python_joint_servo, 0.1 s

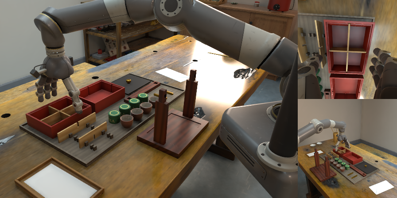R joints -43 65 25 44 -50 88 -3, 516 596 90, 0 0 -100, 78 62 0, 146, tips 0 -86 176, 30 83 178, 0 83 178, -30 83 178. Torso joints 673. Base. Camera -401 562 567, 84 -27 -47, -29 -96 4
arm.servo_j([-0.756, 1.137, 0.437, 0.771, -0.865, 1.542, -0.054])
arm.gripper.move(0.146)
arm.move_thumb(0.000, -0.086, 0.176)
arm.move_index(0.030, 0.083, 0.178)
arm.move_middle(0.000, 0.083, 0.178)
arm.move_ring(-0.030, 0.083, 0.178)
torso.move(0.673)
base.move(0.000, 0.000, 0.000)

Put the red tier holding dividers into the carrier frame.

arm.servo_j([-0.757, 1.139, 0.435, 0.766, -0.865, 1.545, -0.056])
arm.gripper.move(0.147)
arm.move_middle(0.000, 0.084, 0.178)
